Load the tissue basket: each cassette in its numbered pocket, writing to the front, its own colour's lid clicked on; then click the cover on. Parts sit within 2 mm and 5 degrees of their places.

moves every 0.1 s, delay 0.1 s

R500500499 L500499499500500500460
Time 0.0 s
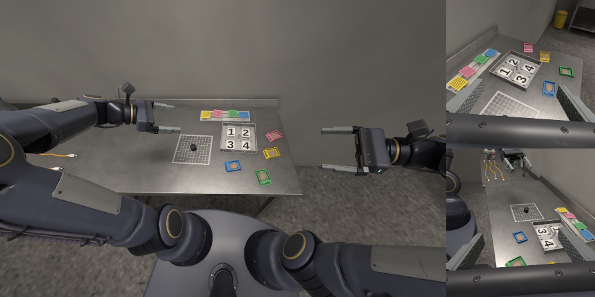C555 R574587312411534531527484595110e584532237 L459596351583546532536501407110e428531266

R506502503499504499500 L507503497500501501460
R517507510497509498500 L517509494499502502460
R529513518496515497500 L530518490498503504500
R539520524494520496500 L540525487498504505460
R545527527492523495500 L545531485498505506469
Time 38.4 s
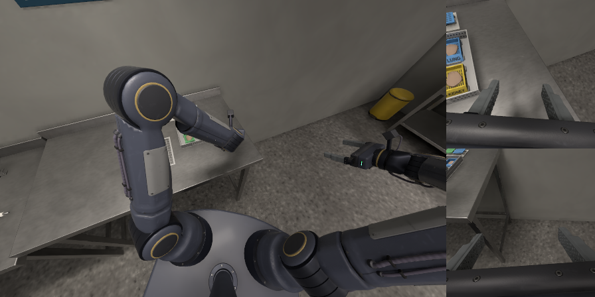C555 R617624338458557570586500552110e598539255 L512637374505565576600500493063e466538304

B500502478
B500503461
B500504446
B499505436
B499505429
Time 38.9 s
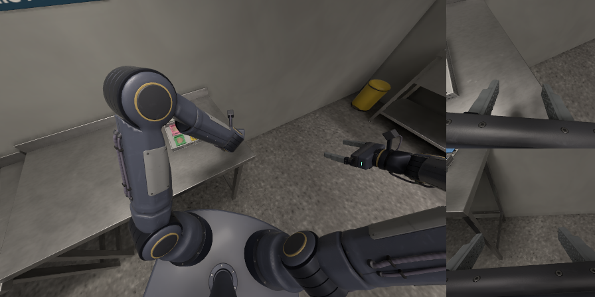C555 R617624337458558570586500552110e598539255 L512637373506565576600500493063e467538303

B499505429
B499505431
B499504438
B500503451
B500503464
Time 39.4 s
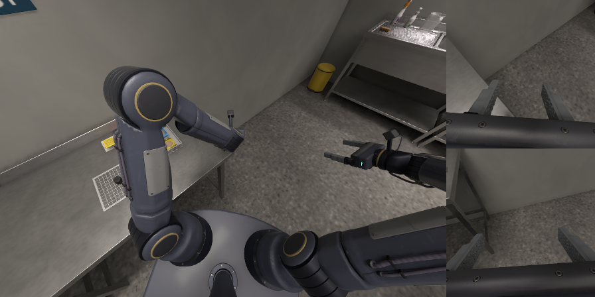C555 R617624337458557570586500552110e598539255 L512637373505565576600500493063e467538303

B500502481
hold
hold
hold
hold
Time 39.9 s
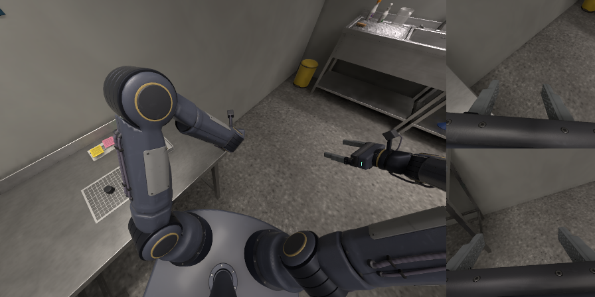C555 R617624337458557570586500552110e598539255 L512637373505565576600500493063e467538303

L486498505500502500500
L472497512501504500500
L456495519501505500500
L448494522501507499500
L443493525501508499500
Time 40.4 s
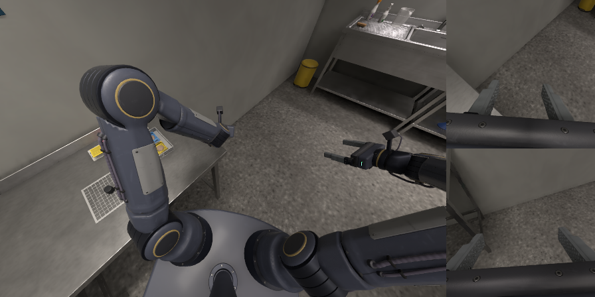C555 R617624337458557570586500552110e598539255 L500636379510564576599500487063e459537303

L441495524501508500500
L445495521501507500500
L447496519502507500500
L452497515502507499500
L456499512501506499500
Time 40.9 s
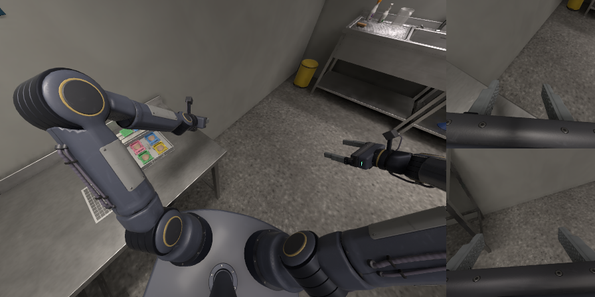C555 R617624337458557570586500552110e598539255 L472634391521563575596500474063e435539301

L456499511501506500500
L458500509501506500500
L458501508501506500500
L457500508501506500500
L452501508501506499500
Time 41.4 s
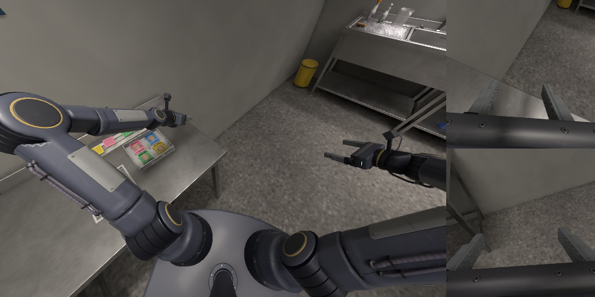C555 R617624337458557570586500552110e598539255 L450634396529562573593500463063e412548297

L444502508502507499500
L438503507502508499500
L435503505502509499500e458547483
L437504502502509499500e466546486
L436507500501509499500e473544491
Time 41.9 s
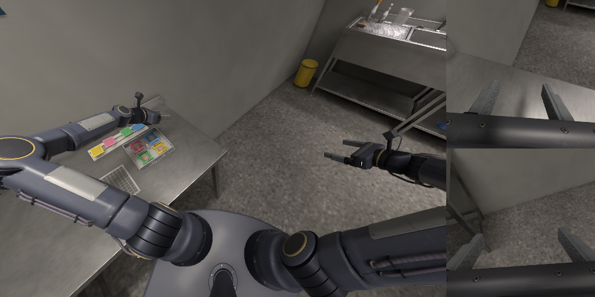C555 R617624337458558570586500552110e599539255 L420635400540559570587500450063e389568288

L438508497501509499500e480541496
L439509494502509499500
L440511491502509499500
L442511490501509499500
L450509491501508499500
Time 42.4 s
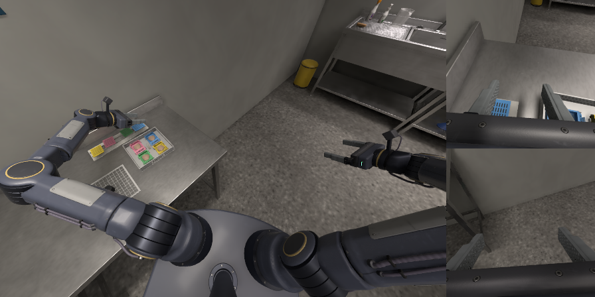C555 R617624337458558570586500552110e599539255 L384641397554557563576500435063e379593288

L463506493501506500500
L477504495
L491501497500501500500
hold
hold
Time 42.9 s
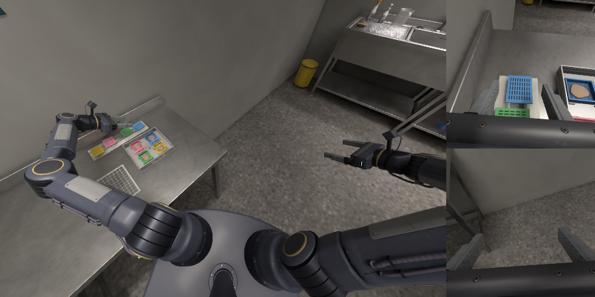C555 R617624337458558570586500552110e599539255 L373643395558556560572500431063e379599293

hold
hold
L501498500
L502497500
hold
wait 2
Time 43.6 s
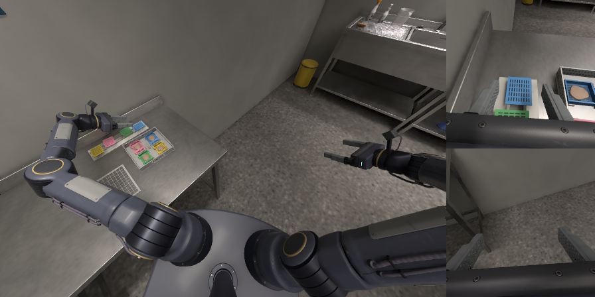C555 R617624337458558570586500552110e599539255 L374643396557556560572500431063e379599293

L508506507
L515513514500499500500
L516521514
L510523509500499501500e501514504
L505521503
L501516500
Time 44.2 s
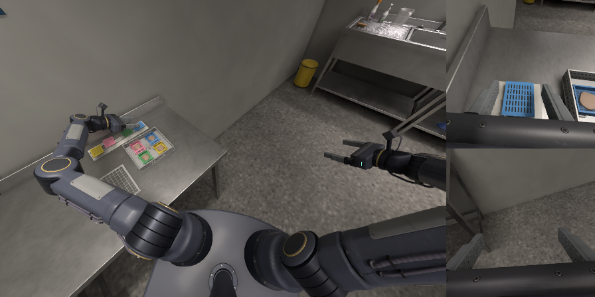C555 R617624337458558570586500552110e599539255 L379651401557556560573500432063e380603297

L500509499
hold
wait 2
L500499499500500500484
hold
hold
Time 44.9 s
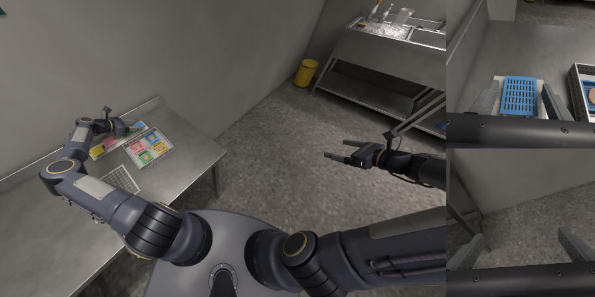C555 R617624337458558570586500552110e599539255 L379656401556556560573500432063e380606297

hold
hold
hold
L500490499500500500494
L500476499
L509463496
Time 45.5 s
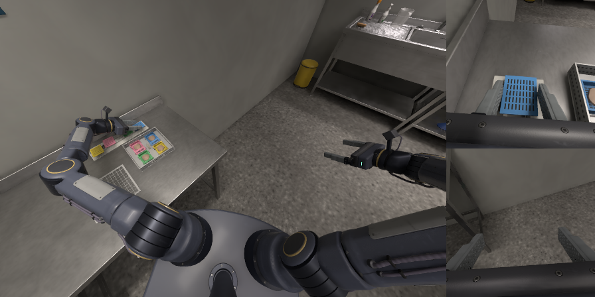C555 R617624337458558570586500552110e599539255 L379655401556556560573500432051e380605297

L524457492
L539462487e497463473
L553473483e498466470
L561484481
L564488481
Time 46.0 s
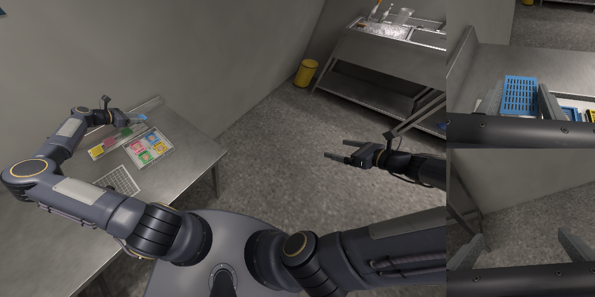C555 R617624337458558570586500552110e599539255 L397636396556557561573500432051e379585284

L566489481
L565488480e509473488
L564488480e510475491
L563489480
L564489481
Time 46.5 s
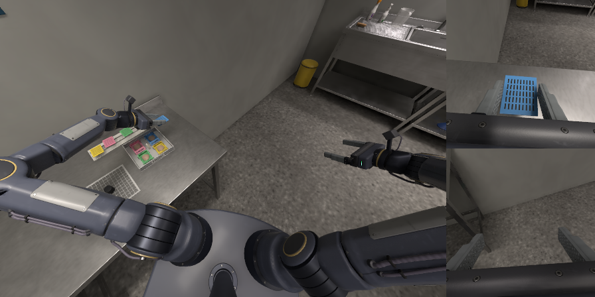C555 R617624337458558570586500552110e599539255 L427631388556557561573500432051e383573279

L562489481
L553490484
L542492486
L527495491
L512497496
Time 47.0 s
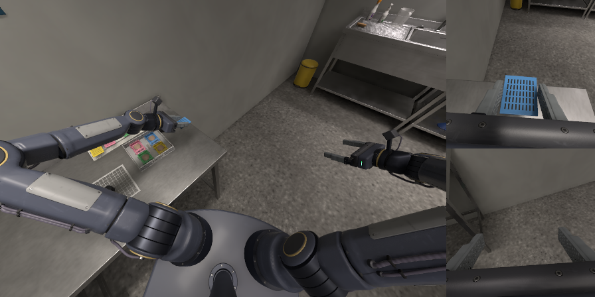C555 R617624337458558570586500552110e598539255 L456626379556557561573500432051e392559280

hold
L499499499
hold
B500500502
B501500508
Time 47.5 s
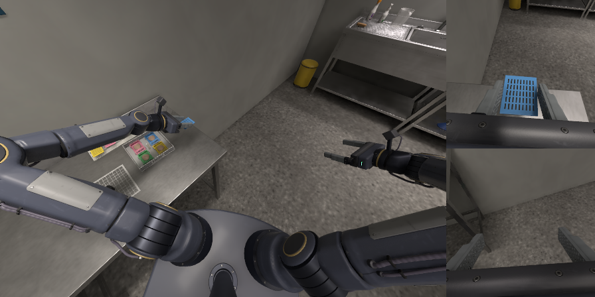C555 R617624337458558570586500552110e599539255 L459626378556557560573500432051e394558281

B502499518
B504499529
B505499538
B506499547
B507498555
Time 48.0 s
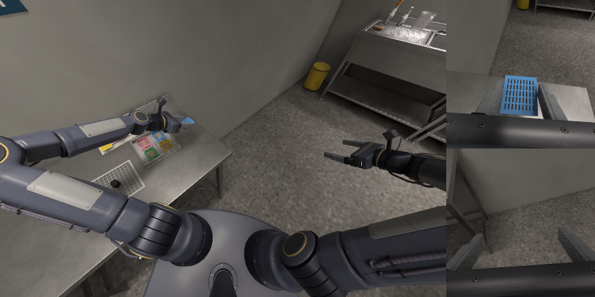C555 R617624337458558570586500552110e598539257 L459626378556557560573500432051e393558279

B508498563
B509498569
B509498575
B510498579
B510498580
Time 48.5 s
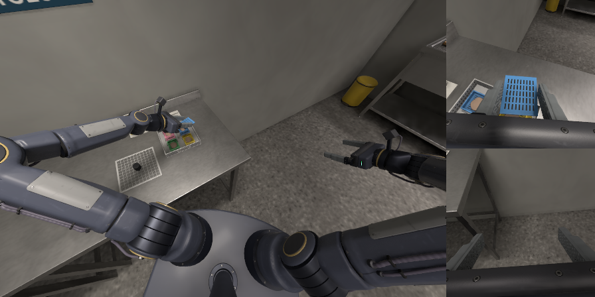C555 R617624337458558570586500552110e598539258 L459626378556557560573500432051e393558278

B510498583
B510498583
B510498583
B510498582
B510498580
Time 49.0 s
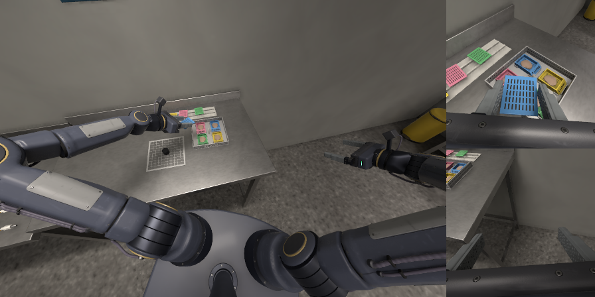C555 R617624337458558570586500552110e598539255 L459626378556556560573500432051e394558281

B510499573
B509499568
B508498564
B506498554
B505499546
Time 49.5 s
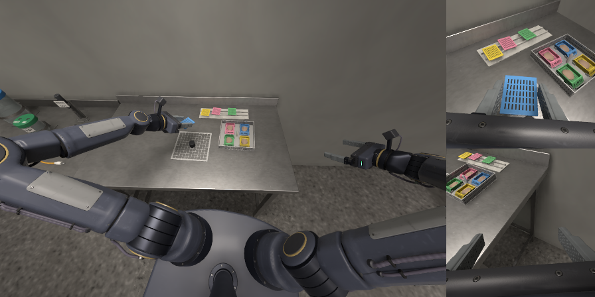C555 R617624337458558570586500552110e598539256 L459626378556556560573500432051e393558279

B505499539
B504499528
B503499519
B501500509
hold
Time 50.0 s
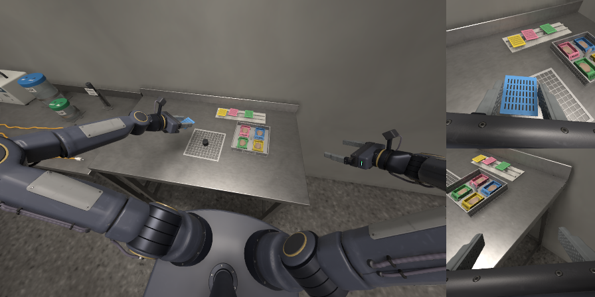C555 R617624337458558570586500552110e598539255 L459626378556556560573500432051e394558280

hold
hold
hold
L514499505500498500500
L529498510500496500500
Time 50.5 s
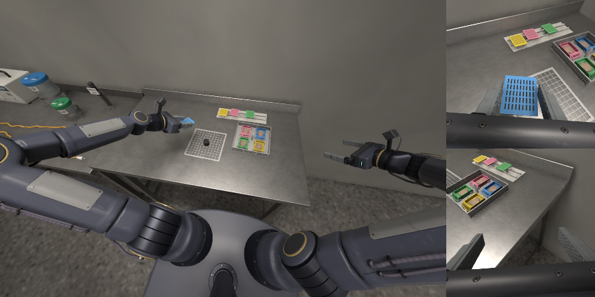C555 R617624337458558570586500552110e598539255 L459626378556557560573500432051e394558281

L538498513500495500500
L539497514500494500500
L539497514500494500500
L539497512500494500500
L539499510500494500500
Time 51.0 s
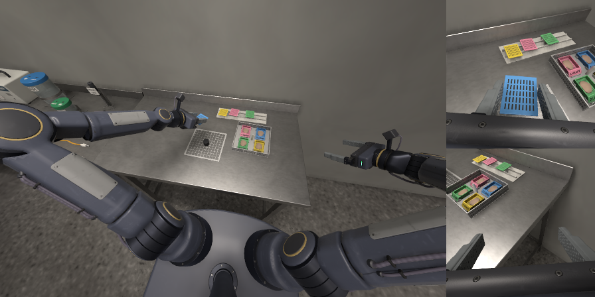C555 R617624337458558570586500552110e598539255 L477625385551557565579500439051e409549294

L539499509501494500500
L543501507501494501500e546490520
L550504504500493501500e549494523
L555507502500491500500e554497523
L560509498500490500500e559501523
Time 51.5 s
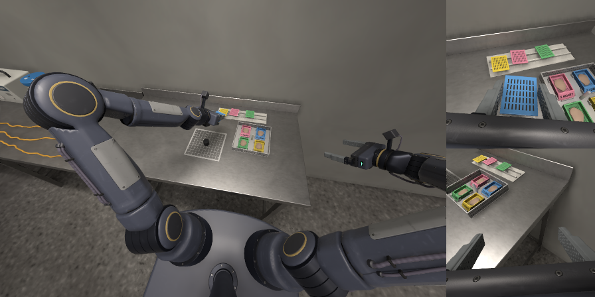C555 R617624337458558570586500551110e598539255 L499626390543557571585500448051e432543306

L563512493500489500500e561506521
L564515487500489500500e563510519
L560517481500489500500e560514516
L555520474500490500500e558517512
L549522471500490500500
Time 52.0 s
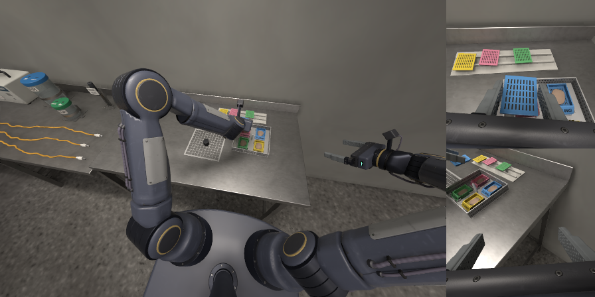C555 R617624337458558570586500552110e598539255 L531633386528557577594500466051e463546316

L537518475501492500500
L524511482501495499500
L512506490500498499500
hold
hold
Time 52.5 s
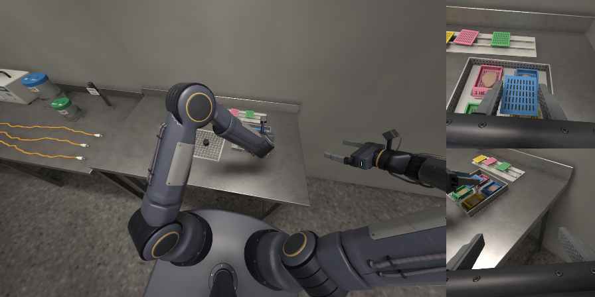C555 R617624337458558570586500552110e598539255 L549642376518556581597500478051e483553318

hold
hold
hold
L498499499
L497499499
hold
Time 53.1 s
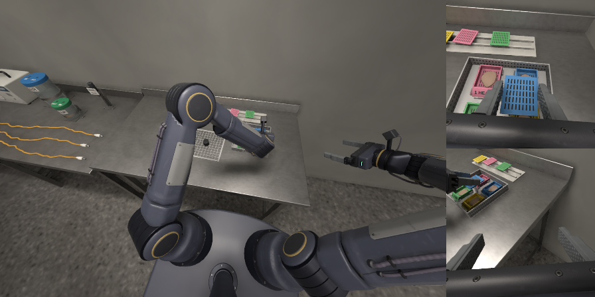C555 R617624337458557570586500552110e598539255 L548642376519557580597500477051e483553318

hold
hold
L505504510500500500490
L511509521
L514514528
L514515528
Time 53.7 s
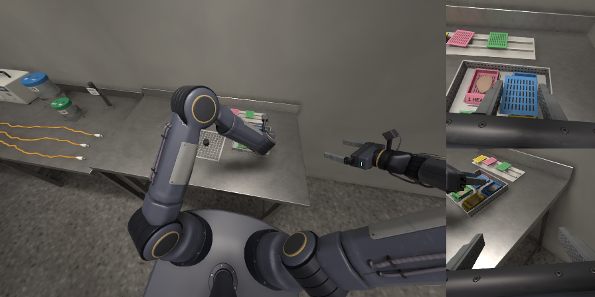C555 R617624337458558570586500552110e598539255 L552645383518557580597500477051e486558321

L510516520
L505515510
L501513503
L499512500500501500500
L499510499
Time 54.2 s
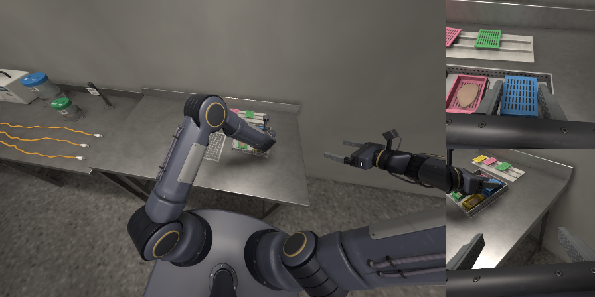C555 R617624337458557570586500552110e598539255 L555653389519557580597500477051e490565324

L499509499
L499510499
L499513499499500500500
L499513499
L499512499
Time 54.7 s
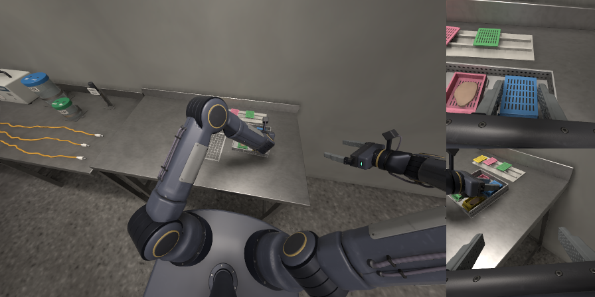C555 R617624338458557570586500552110e598539256 L556655390520555582597500477051e491567326

L499506499
L499500499
L499499499
hold
hold
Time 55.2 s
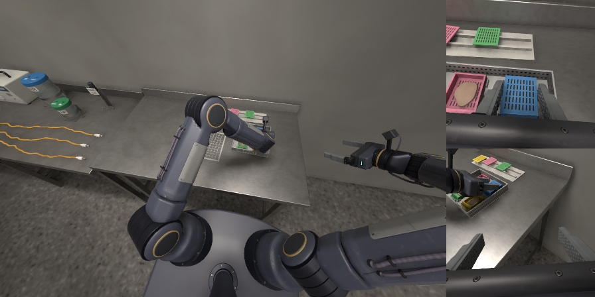C555 R617624337458558570586500552110e598539255 L555654389519556580597500477051e490567325

hold
L499499499500500500512
hold
hold
hold
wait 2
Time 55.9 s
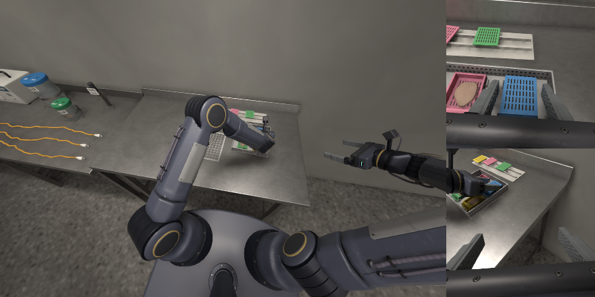C555 R617624337458557570586500552110e598539255 L555654389519556580597500476063e490567325

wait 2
L499484499500500500496
L497467500
L490454507
L481453517500501500500
L467464530500502500500
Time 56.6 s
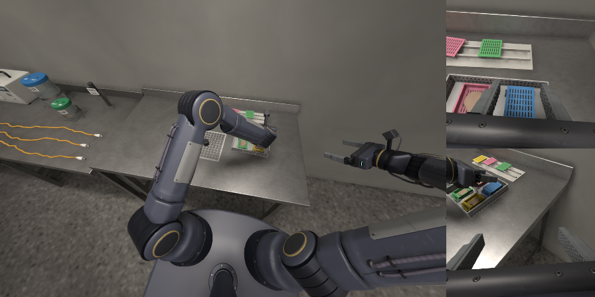C555 R617624337458557570586500552110e598539255 L554643390519556580597500476059e485560323

L456482540500502500500
L451497544500502499500
L452505544500503499500
L454513542501503500500
L455519540501502500500
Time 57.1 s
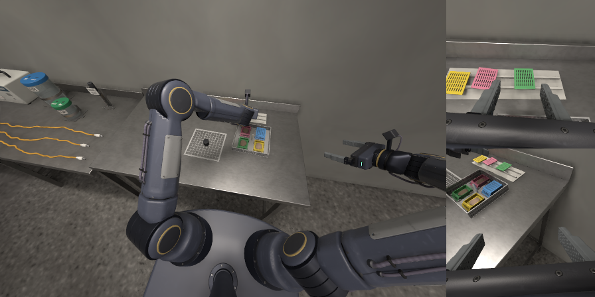C555 R617624337458557570586500552110e598539255 L531635413523556579596500472059e465558327

L466519530
L475515522500501500500
L486508511
L494503503
hold
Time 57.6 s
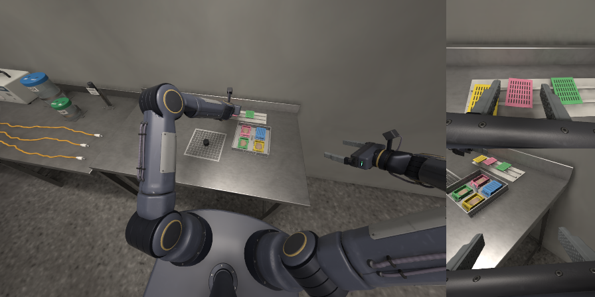C555 R617624337458558570586500552110e598539254 L517643425525556579595500470059e460564332

hold
L504504512500501499500
L509510524e520519510
L510519524e521525512
L508523516501501500500e514526512
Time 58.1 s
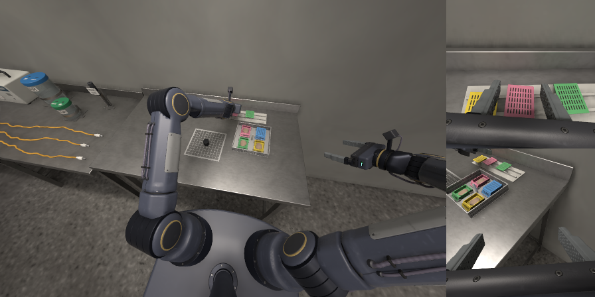C555 R617624337458558570586500552110e598539255 L520646432526556579595499469059e463567334

L502522508e504522511
L499517502
L499509499
hold
hold
